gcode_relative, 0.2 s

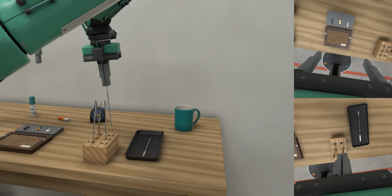R 575 -311 1095, 6 -9 -99, 8 -99 10, 1. L 567 -16 1160, 0 0 -100, 0 -100 0, 110. Camera -241 -628 1268, 94 21 -25, 22 -98 1

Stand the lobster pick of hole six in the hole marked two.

T1 G91 G1 X-8.9 Y-14.6 Z-1.4 A1.8 B-0.7 C0.0 S0.4
